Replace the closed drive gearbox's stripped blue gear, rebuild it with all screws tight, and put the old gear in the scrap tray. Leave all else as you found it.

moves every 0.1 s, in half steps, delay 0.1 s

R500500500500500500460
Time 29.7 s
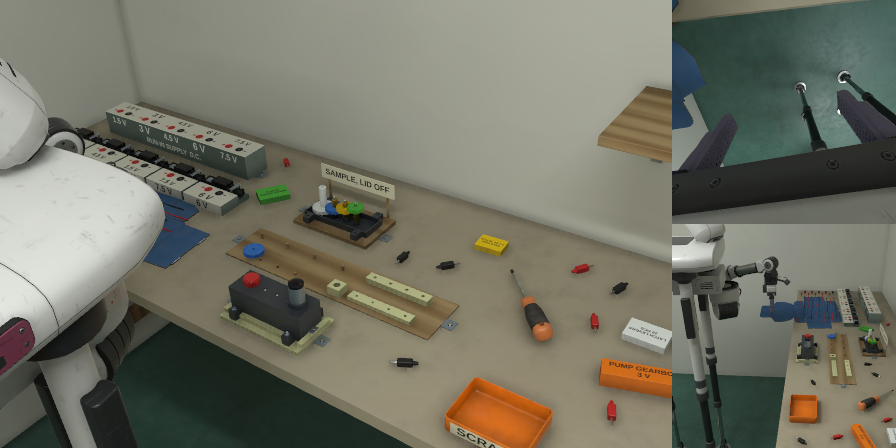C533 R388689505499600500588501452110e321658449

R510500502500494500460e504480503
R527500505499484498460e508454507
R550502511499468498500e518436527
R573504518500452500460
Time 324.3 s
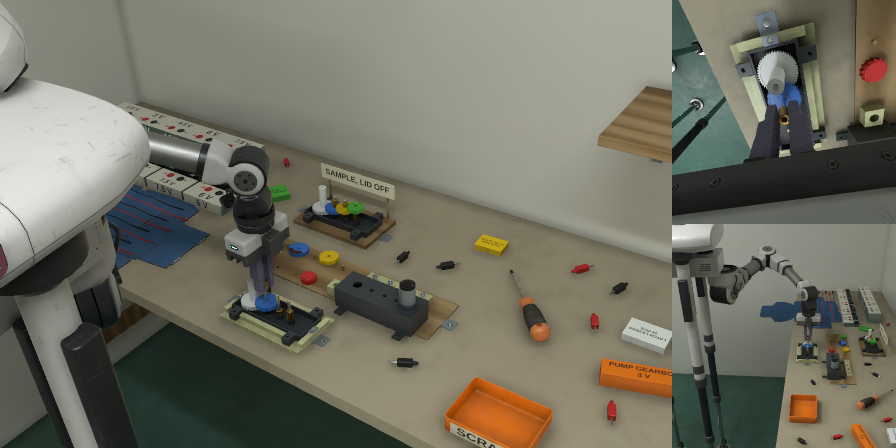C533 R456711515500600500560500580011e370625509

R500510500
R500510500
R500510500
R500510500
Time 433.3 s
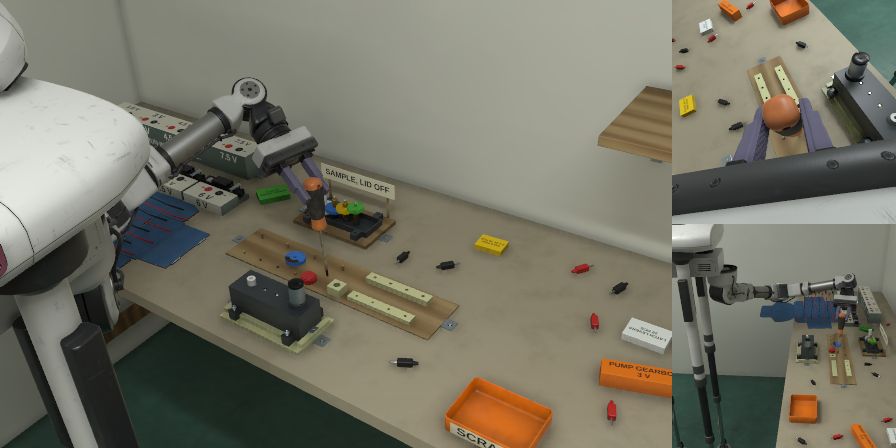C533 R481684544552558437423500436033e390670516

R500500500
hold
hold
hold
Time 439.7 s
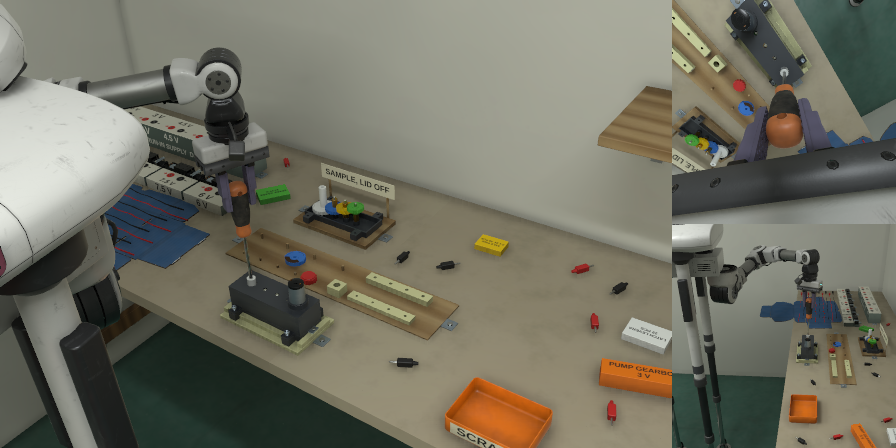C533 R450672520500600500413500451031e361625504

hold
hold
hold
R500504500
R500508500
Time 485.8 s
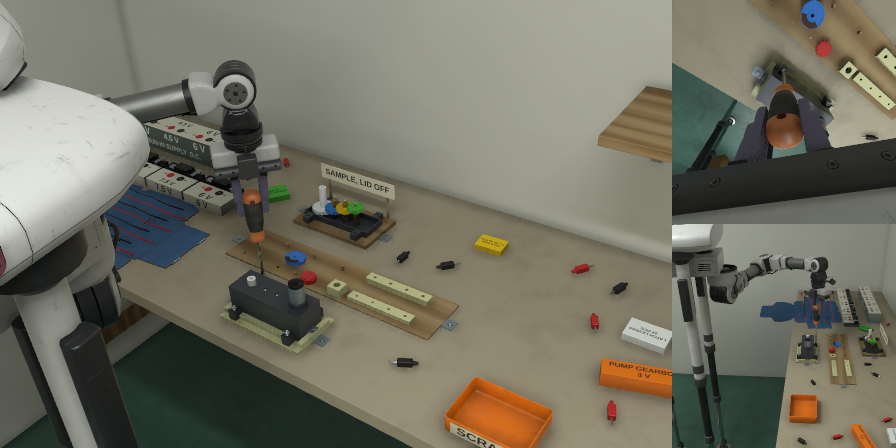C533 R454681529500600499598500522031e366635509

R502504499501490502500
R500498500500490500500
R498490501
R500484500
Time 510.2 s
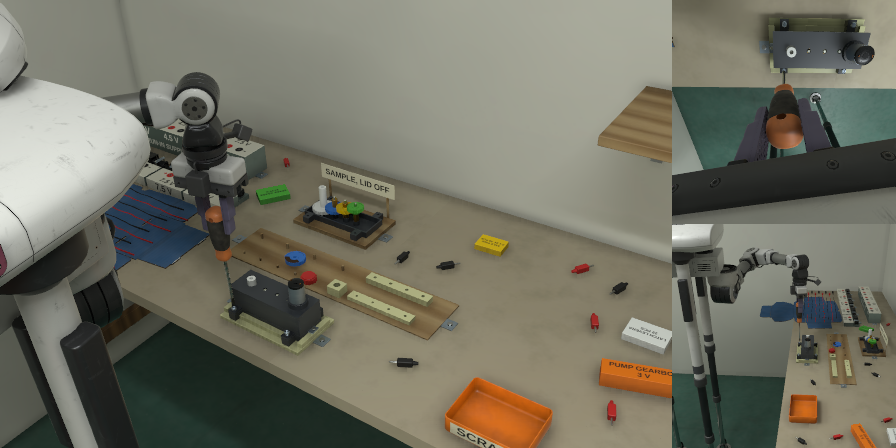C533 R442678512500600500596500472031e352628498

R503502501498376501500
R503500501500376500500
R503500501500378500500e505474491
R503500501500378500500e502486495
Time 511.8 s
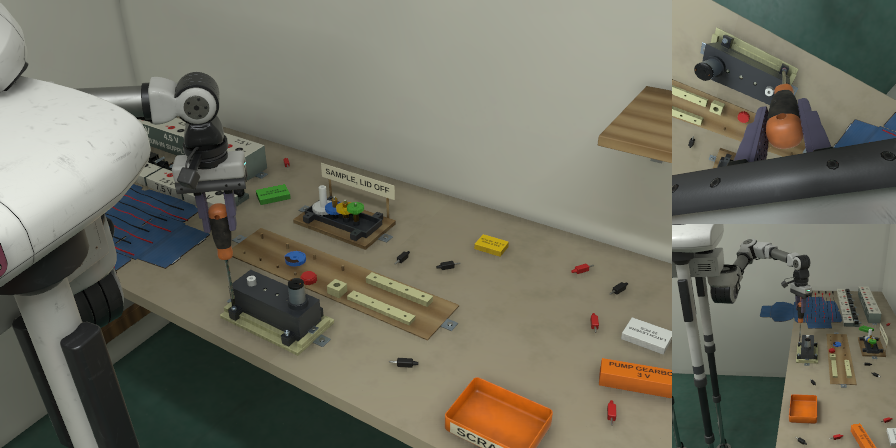C533 R441679514500600500404500473031e352617494

R497504499499386503500e498502501
R497508499498436501500e497522508
R500510500500494500500e497534512
R501510502500548500500
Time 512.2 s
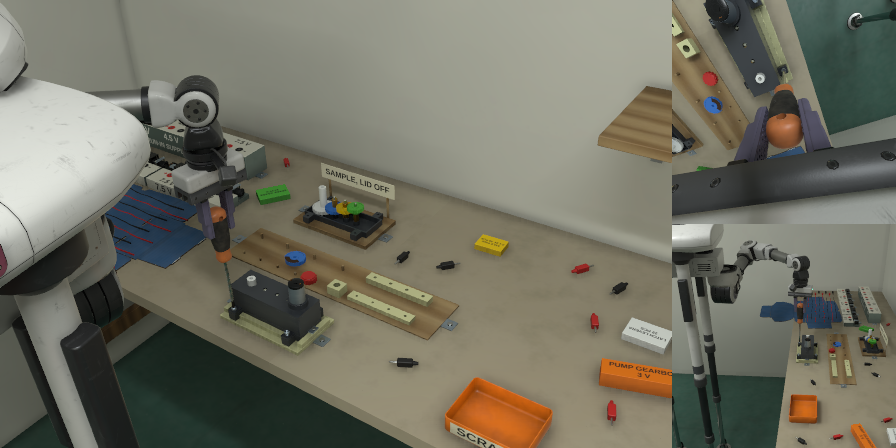C533 R441680514500600500428500430031e352619495

R503508501500584500500e498526510
R503508501502608499500e499522507
R503508501502620499500
R503508501499624498500
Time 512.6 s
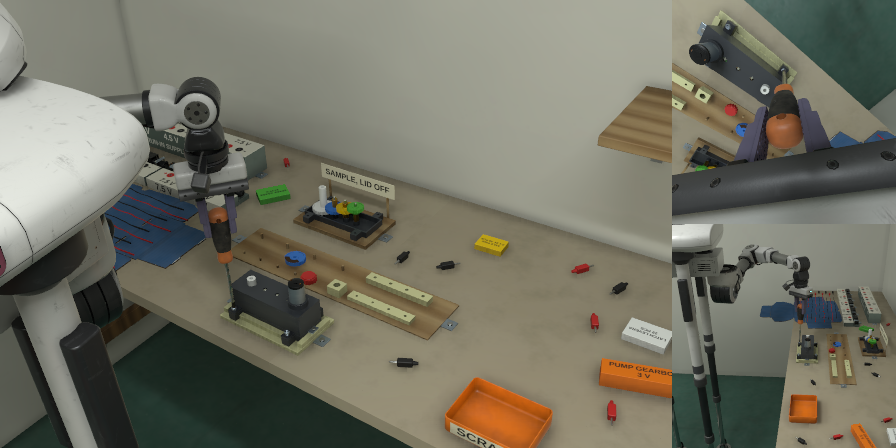C533 R441680514500600500401500485031e352624497

R503508501499624498500
R502508499501624497500
R504508498502626499500
R504508498502626499500
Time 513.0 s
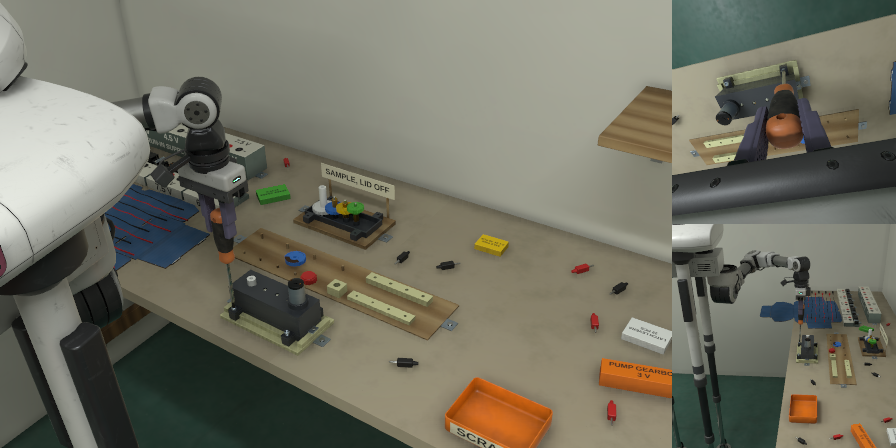C533 R442680513500600500435500576031e353634500

R502508499499626498500e503522505
R499508498499624498500e497506499
R501508497501624497500e498514501
R501508497502626499500e497502499
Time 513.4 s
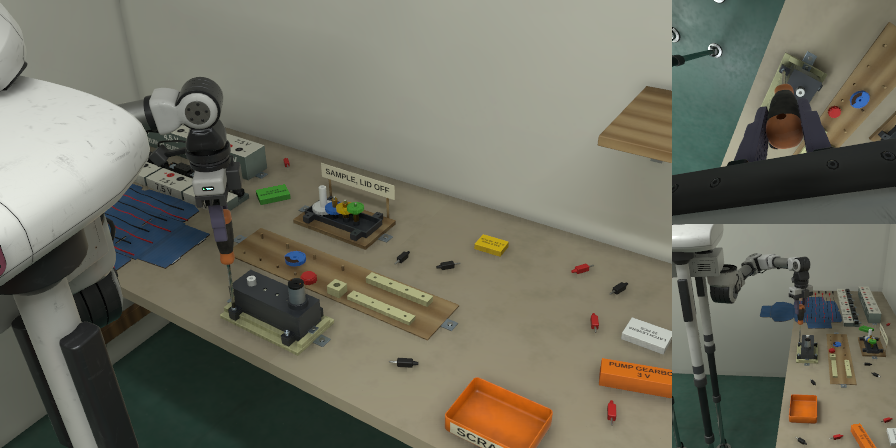C533 R442681513500600500507500600031e353636501

R499508498500626500500e496494497
R497508499499624498500e496504497
R497508499501624497500e495494494
R497508499502626499500e496502497
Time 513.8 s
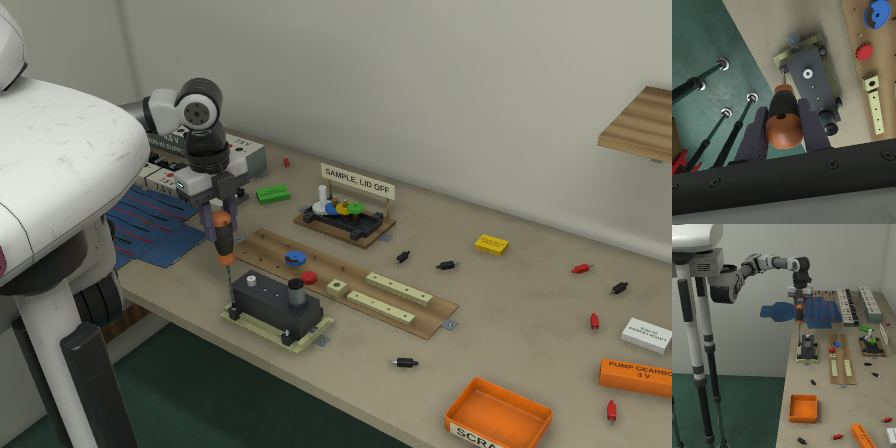C533 R442681512500600500582500557031e353636501

R497508499502626499500e500510500
R498508501500626500500e497502499
R496508502500624500500e495506498
R496506502500624500500e495504498
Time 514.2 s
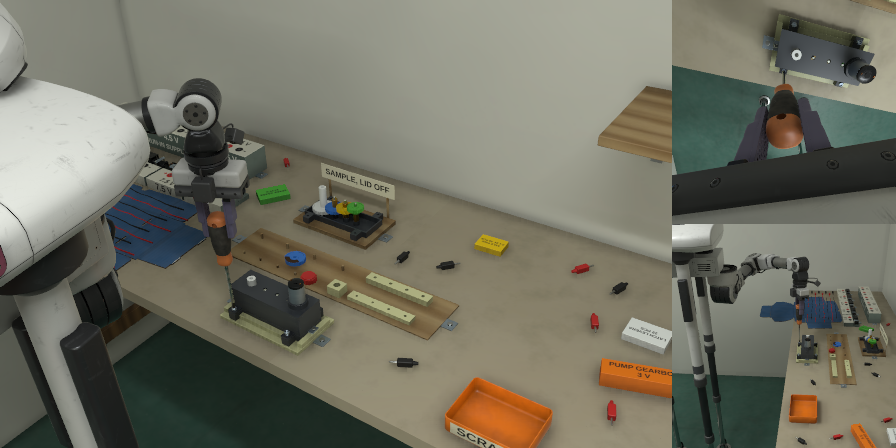C533 R441681512500600500596500471031e352636500

R497504504500618500500e496496497
R499504503500576500500
R500504500500530500500e499494498
R500504500
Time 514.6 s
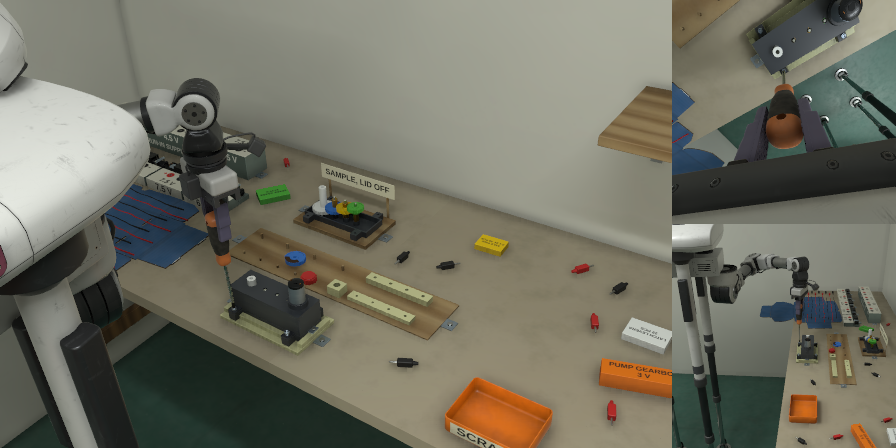C533 R441681513500600500558500418031e352636500

hold
R500502500500492500500
R500492500500452500500
R502482499500406500500
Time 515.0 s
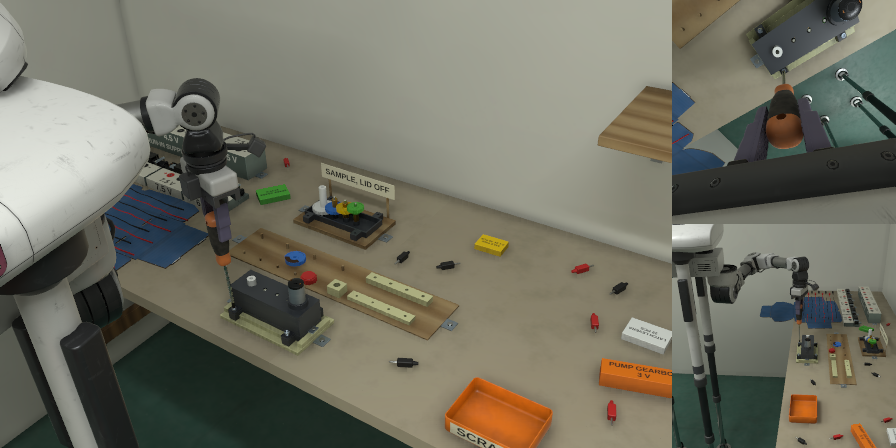C533 R441681513500600500562500421031e352635500

R504484498498382501500
R504496498498376501500
R504502500498376501500
R503502501500378500500
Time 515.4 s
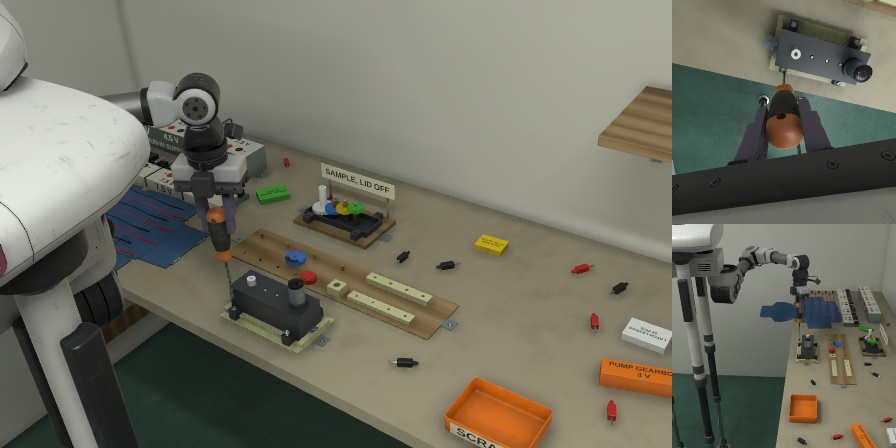C533 R442679512500600499600500505031e352624497

R503500501501378502500e505444482
R503500501499376503500e502466490
R503500501498376501500e503486496
R502500504500376500500e498502501
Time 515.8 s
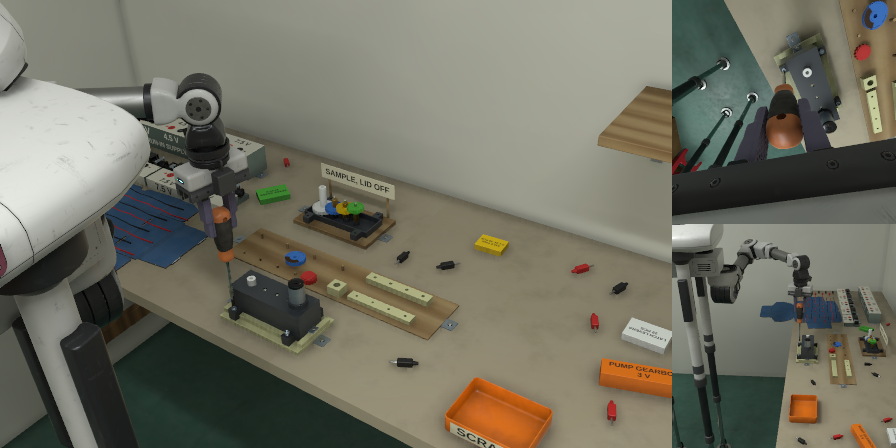C533 R442679512500600500567501574031e353617495

R500500504500376500500e499498498
R501500502500378500500e499510503
R499500503498378501500e502500499
R499500503498376501500e501506502
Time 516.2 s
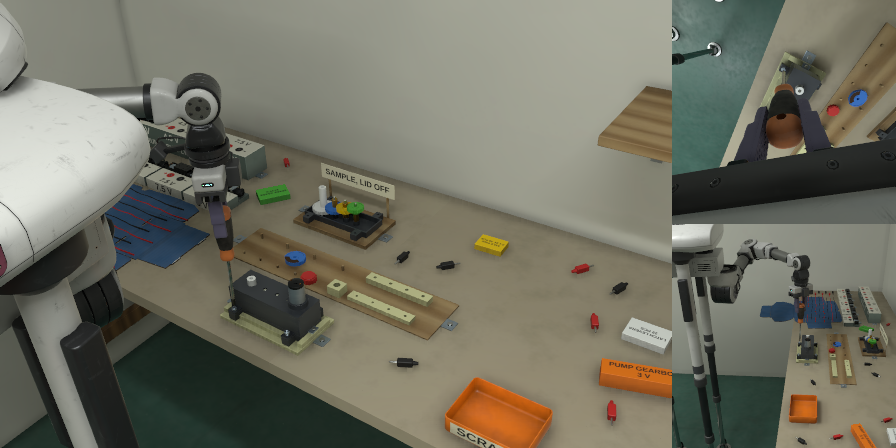C533 R442679513500600500484500599031e353617495

R497498504501376502500e499496498
R499498503501378502500e496506502
R496500502498376501500e498496496
R497500499498376501500e497504499
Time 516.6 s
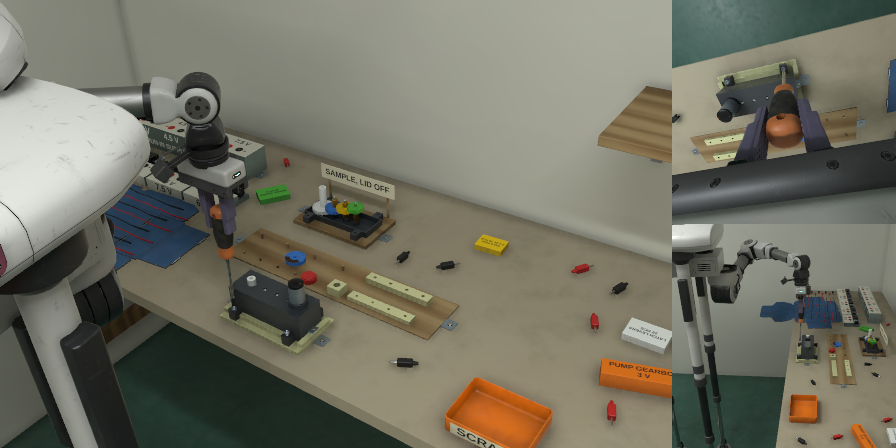C533 R442679514500600500413500549031e353618495

R496500500501376502500e498494496
R497502499501378502500e499498498
R497504499498376501500e498494496
R497506499498386501500e497502499
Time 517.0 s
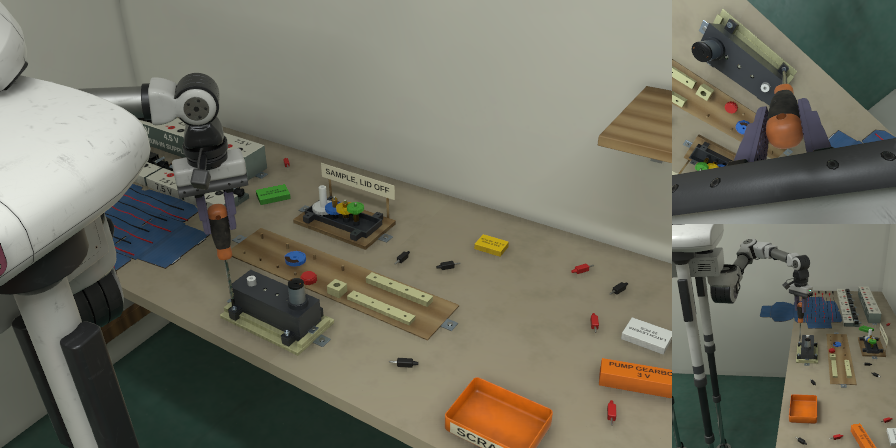C533 R441679514500600501407500463031e352617494

R497508499500436500500e496522506
R500510500500496500500e496534511
R501510502500548500500e502532513
R503508501500584500500e500534513
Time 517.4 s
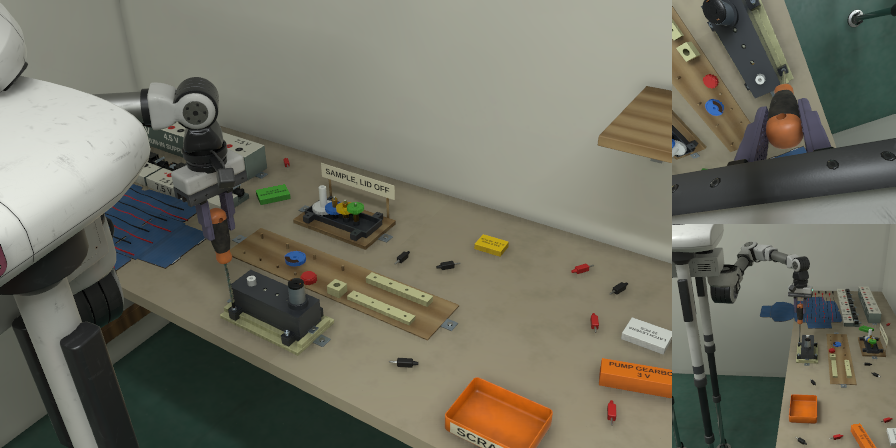C533 R441681514500600500424500436031e352621495

R503508501502606499500e500524509
R503508501502618499500
R503508501499624498500
R503508501500626500500
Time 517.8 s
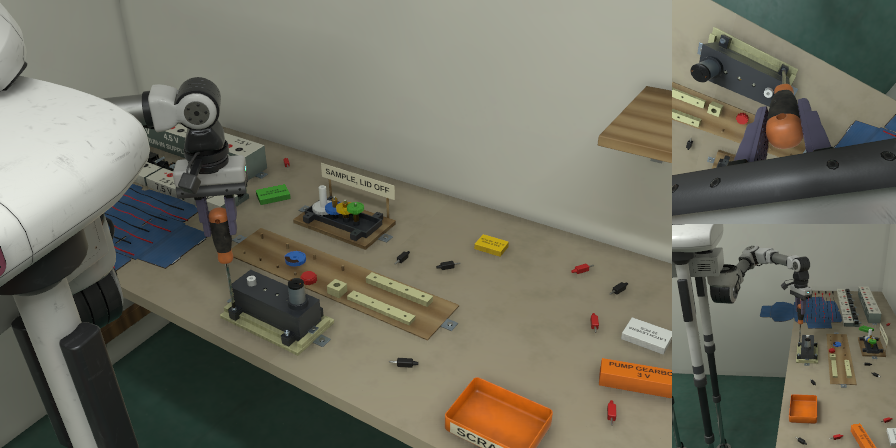C533 R442681514500600500400500507031e352626498

R502508499502626499500
R502508499502626499500
R502508499502626499500
R502508499500624500500e500516504
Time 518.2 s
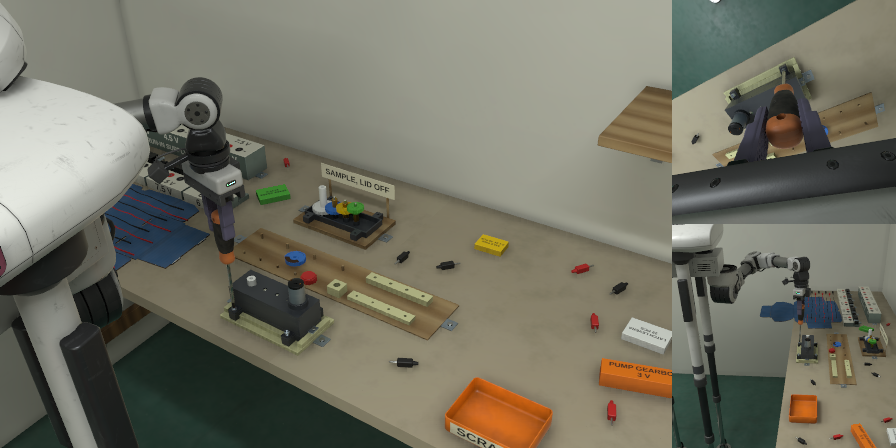C533 R442681513500600500444500583031e353634500

R501508497500624500500e498504501
R501508497502626499500e499516503
R499508498502626499500e495504498
R499508498499626498500e498494496
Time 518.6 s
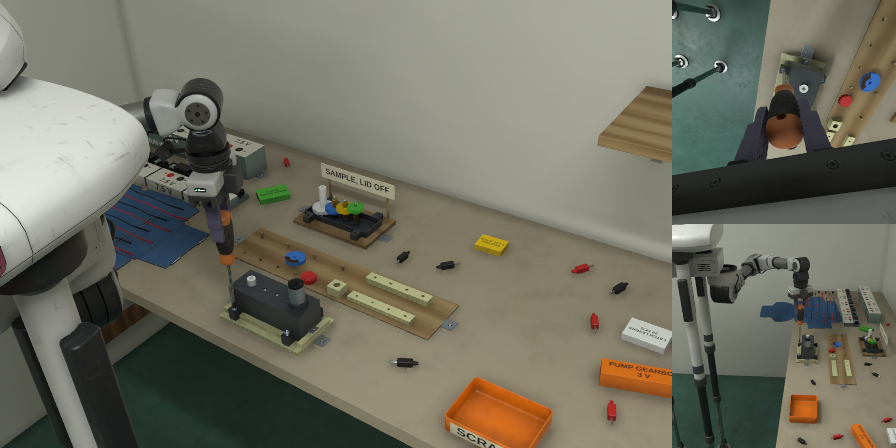C533 R442681513500600500540500592031e353636501

R497508499500624500500
R497508499502624499500e496502497
R497508499500626500500e496498497
R498508501500626500500e498510501
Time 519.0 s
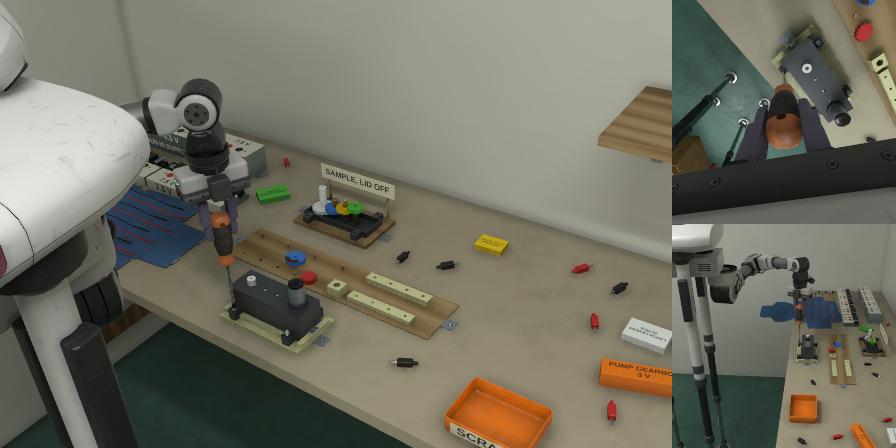C533 R442681512500600500593500537031e353636501

R498508501500626500500e497502499
R496506502499624498500e494502496
R496506502501624497500
R496504502502618499500
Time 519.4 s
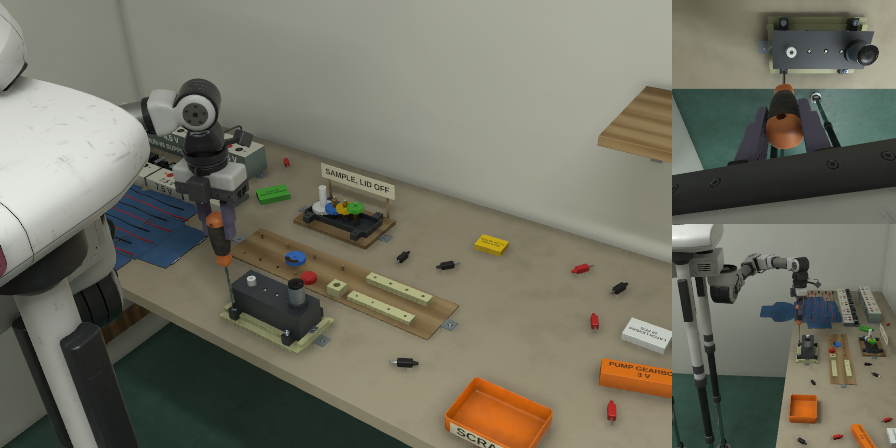C533 R441681512500600500587500451031e352636500

R499504503500576500500
R501504502500530500500
R500504500
hold
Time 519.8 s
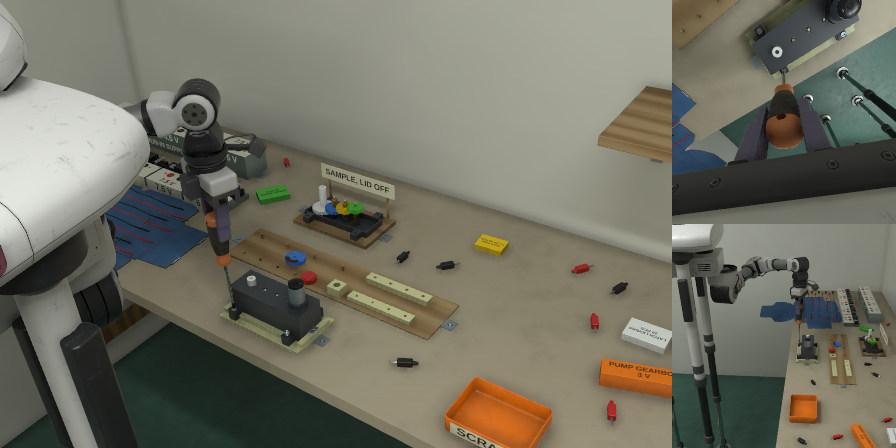C533 R441681513499600500557500418031e353640501

R500502500500492500500
R500492500500450500500
R502482499500406500500
R502486499500382500500
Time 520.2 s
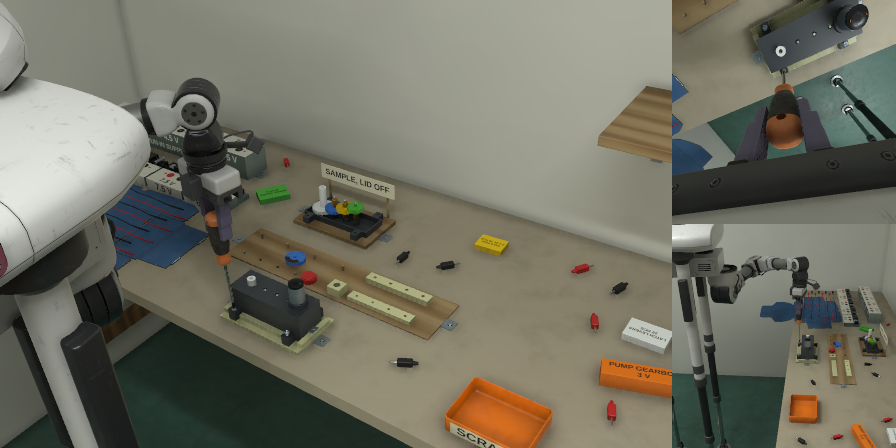C533 R441680512500600500575500434031e352639501

R504496498498378501500
R504502500498378501500
R504500500498376501500e500450487
R503500501500376500500
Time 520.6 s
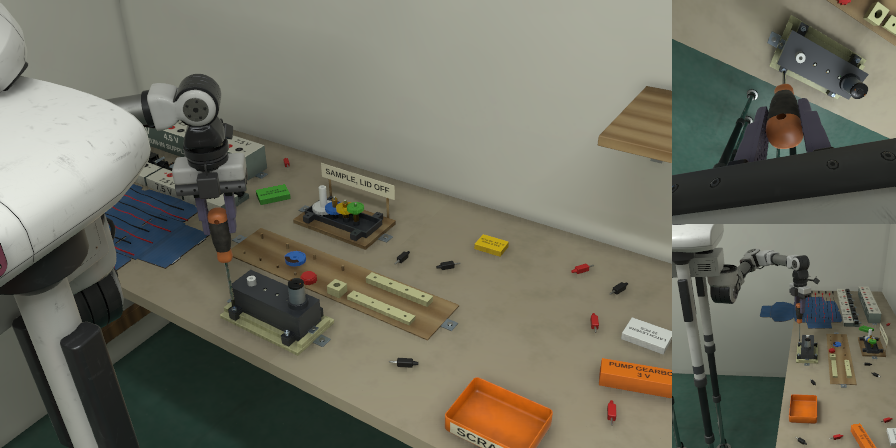C533 R442679512500600499596500527031e352627498

R501500502500376500500
R503500501498378501500
R502500504498378501500e505462488
R502500504501376502500e501486497
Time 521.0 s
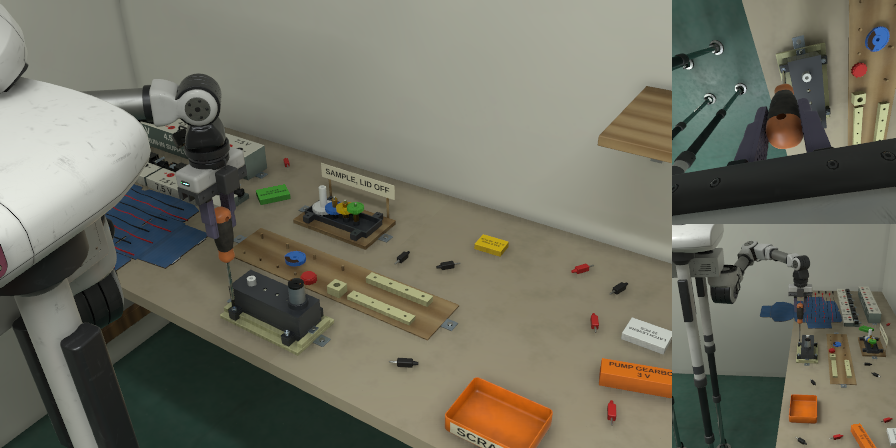C533 R442679513500600499549501587031e353620496

R499498503501376502500e500498500
R499500503500378500500e498506501
R499500503500376500500e499498498
R499500503498376501500e500500500
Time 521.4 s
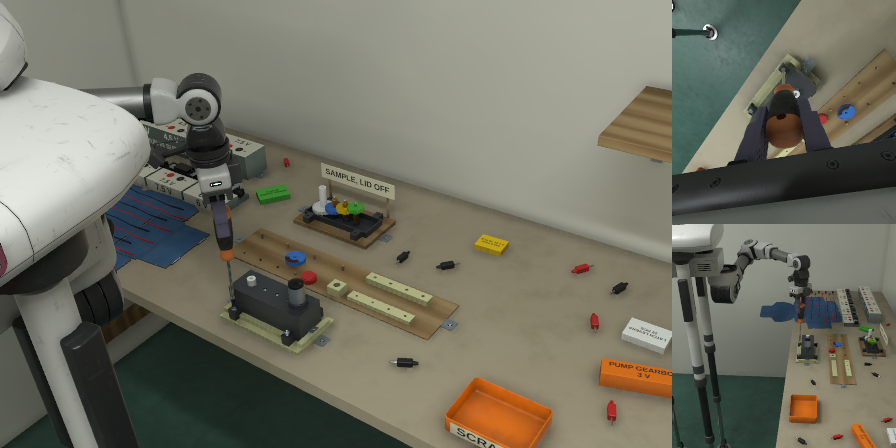C533 R442679513500600500463500593031e353618495

R498498501498376501500e499498498
R498500501500378500500e499502498
R496500502501378502500e498496496
R496502500498376501500e497504499
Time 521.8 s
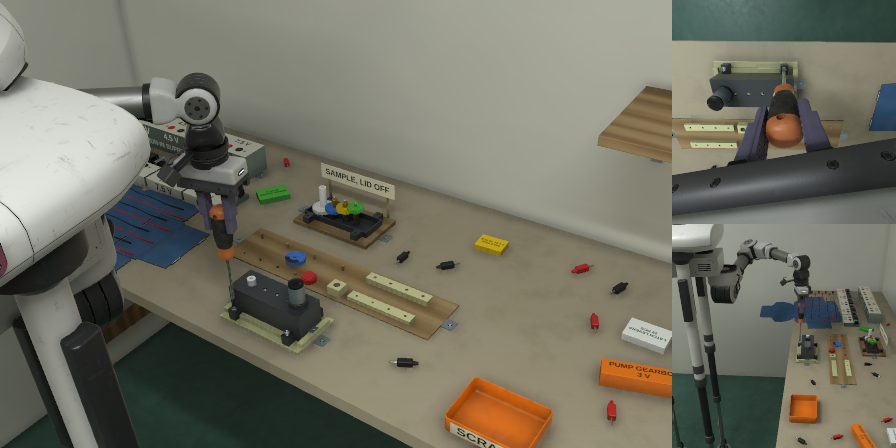C533 R442679514500600500404500529031e353618495

R497502499498376501500e497500499
R497504499498376501500e497504499
R497504499501384502500
R497502499501426502500e502486495
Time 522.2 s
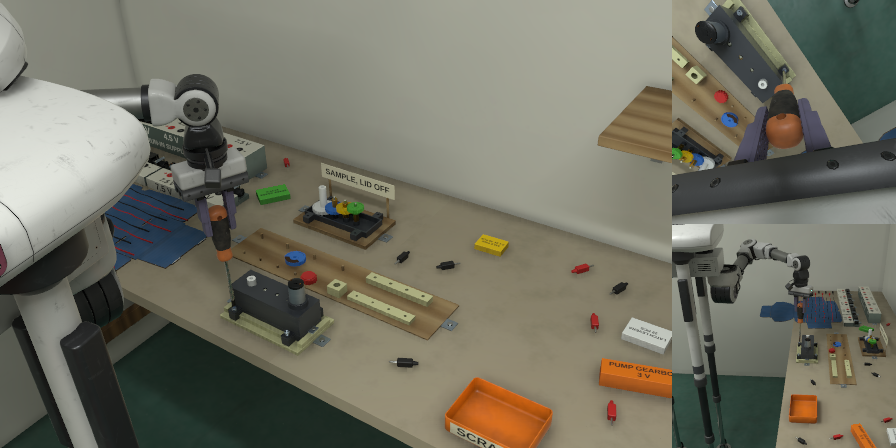C533 R441680514500600500424500435031e352617494

R499500498500472500500
R500500500
hold
hold
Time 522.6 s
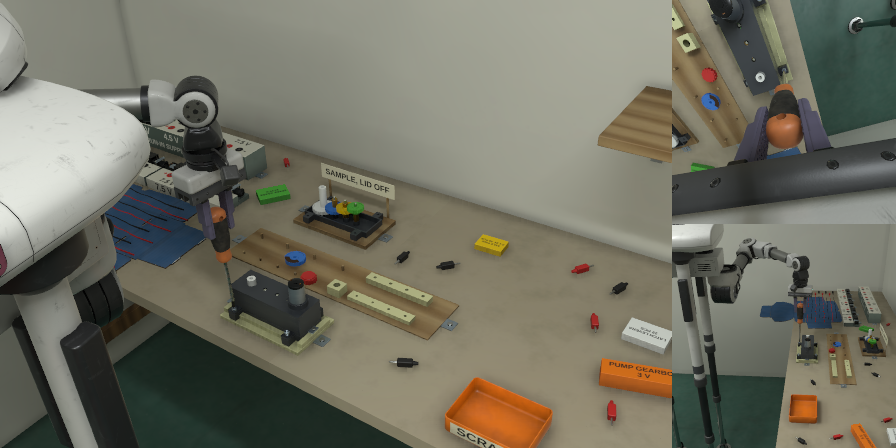C533 R441680514500600500432500426031e352616494

hold
R500504500500510500500
R500508500500524500500
R502510499500554500500
R503508501500584500500
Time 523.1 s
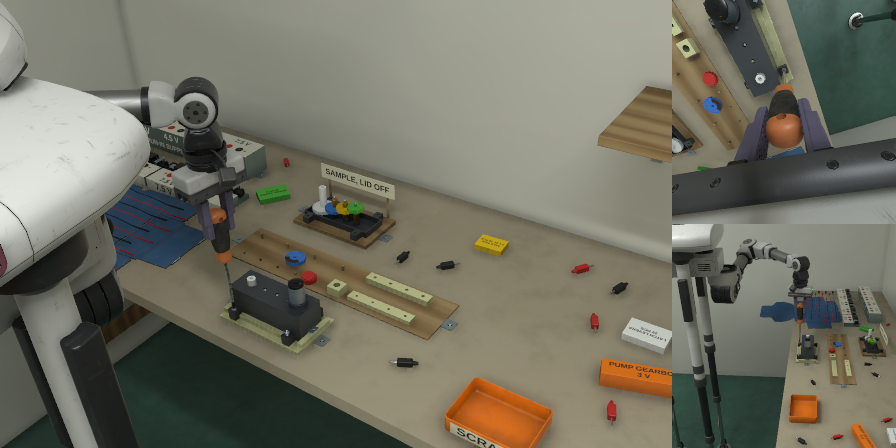C533 R441681514500600500427500432031e352617494

R503506501500606500500
R503508501500618500500
R503508501502622499500
R503508501501624497500
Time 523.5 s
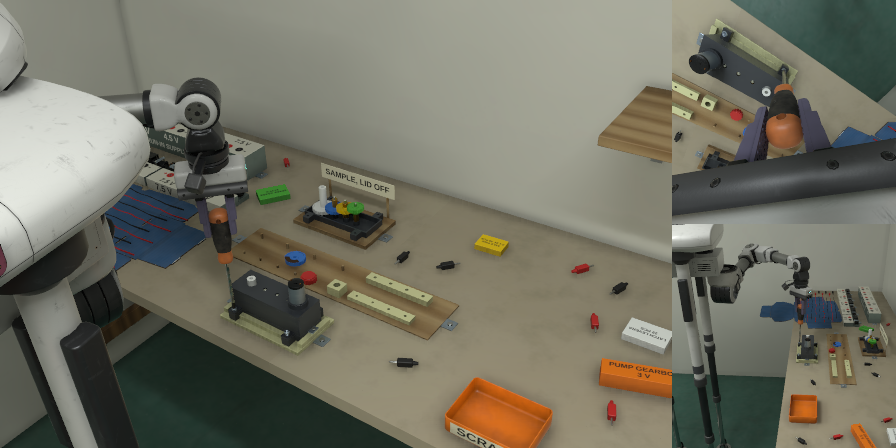C533 R442681514500600500400500496031e352624497

R503508501499624498500
R502508499502624499500e504550513
R504508498502626499500e504548513
R501500502500484500500e499492498
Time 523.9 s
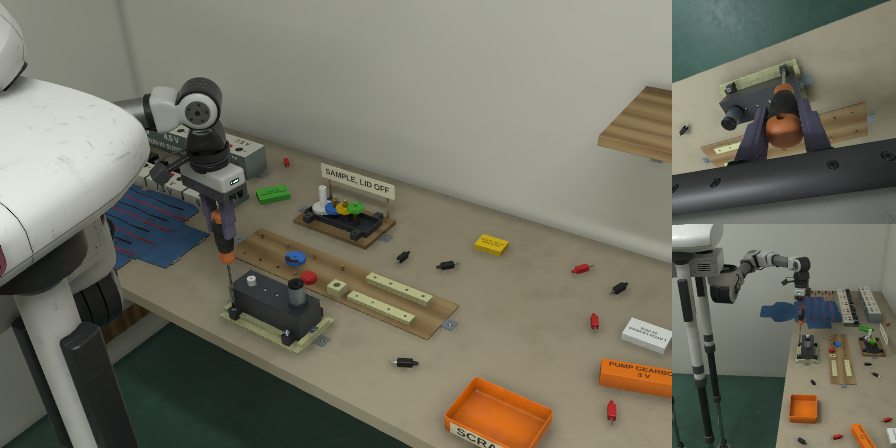C533 R442681513500600500434500575031e353633500

R499500503
hold
hold
R500500500500500500500
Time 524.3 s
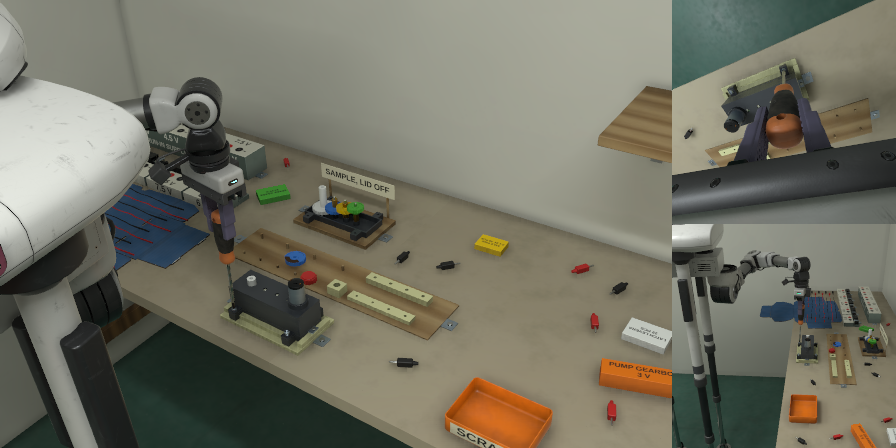C533 R442681514500600500429500571031e352632500

R500500500500502500500
R500502500500522500500
R502506499500544500500
R502506499500558500500
R500508500500560500500
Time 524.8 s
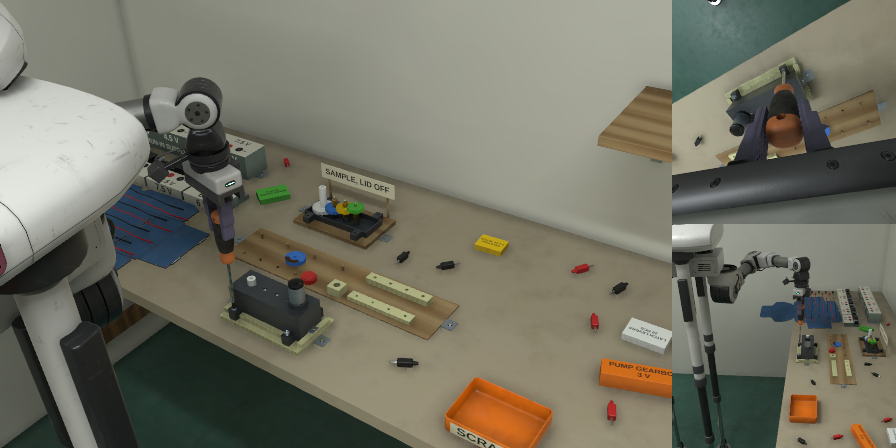C533 R442681513500600500445500583031e353634500

R500508500502562499500
R500508500502562499500
R500508500502550499500
R500508500500536500500
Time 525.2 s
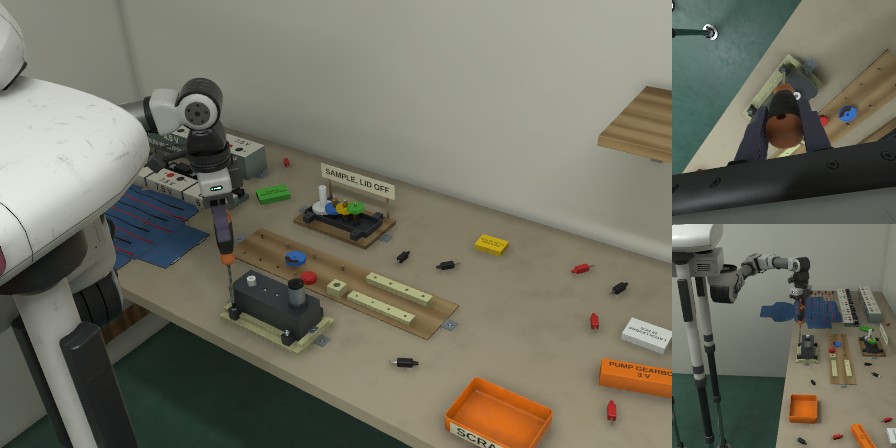C533 R442681513500600500478500598031e353636501

R500508500501528502500
R500508500501524502500e498502501
R500508500503524501500e498486496
R500508500502524499500e496478493
